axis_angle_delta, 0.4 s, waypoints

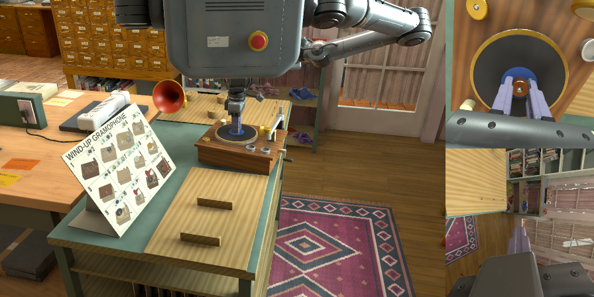R 506 -258 345, 88 -2 -47, 47 7 88, 0. L 362 -43 125, -1 0 -100, -96 27 1, 26. Base. Camera -1010 66 798, 87 -3 -49, -4 -100 -1

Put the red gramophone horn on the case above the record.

right position: 0.0 0.0 0.0
left position: 0.0 0.0 -0.1; rotation: -0.04 -1.00 0.00 0.5; gripper: 4.0
